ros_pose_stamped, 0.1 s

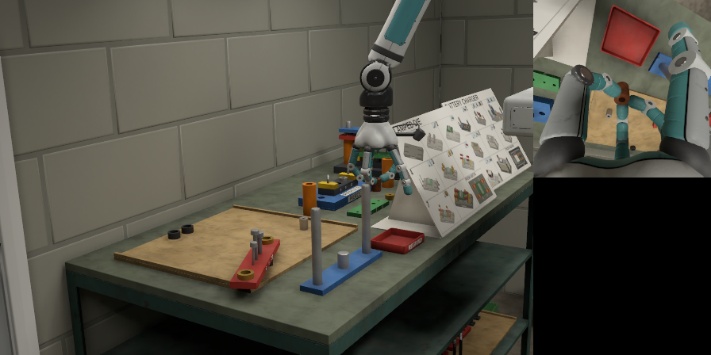R 459 191 147, 0 1 -100, 54 84 0, 17, tips 0 -16 131, 90 -29 145, 9 13 131, -9 14 132, -89 -29 145. Base. Camera -247 1588 544, 58 -78 -23, -81 -58 -4
pose: {position: {x: 0.4590, y: 0.1911, z: 0.1466}, orientation: {x: -0.284, y: -0.959, z: -0.002, w: 0.001}}
gripper: {position: 0.0165}
thumb: {thumb_x: 0.0000, thumb_y: -0.0161, thumb_z: 0.1313}
index: {index_x: 0.0900, index_y: -0.0289, index_z: 0.1452}
middle: {middle_x: 0.0094, middle_y: 0.0133, middle_z: 0.1311}
ring: {ring_x: -0.0093, ring_y: 0.0135, ring_z: 0.1317}
little: {little_x: -0.0895, little_y: -0.0287, little_z: 0.1450}
base: {forward: 0.0000, left: 0.0000, turn_left: 0.000}

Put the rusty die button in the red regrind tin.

pose: {position: {x: 0.4208, y: 0.1899, z: 0.1137}, orientation: {x: -0.246, y: -0.969, z: -0.002, w: 0.002}}
gripper: {position: 0.0018}
thumb: {thumb_x: 0.0000, thumb_y: 0.0017, thumb_z: 0.1149}
index: {index_x: 0.0899, index_y: -0.0288, index_z: 0.1453}
middle: {middle_x: -0.0013, middle_y: -0.0009, middle_z: 0.1175}
ring: {ring_x: 0.0017, ring_y: -0.0034, ring_z: 0.1157}
little: {little_x: -0.0894, little_y: -0.0286, little_z: 0.1451}
